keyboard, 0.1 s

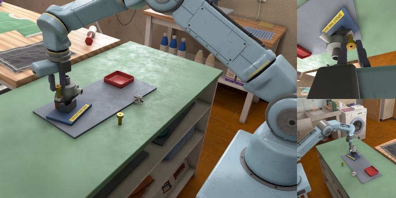R -238 450 791, 0 100 0, -72 0 -70, 21. Base. Camera 586, 4 52 85, 100 -9 0

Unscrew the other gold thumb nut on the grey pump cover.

> d1 w1 e1 z10
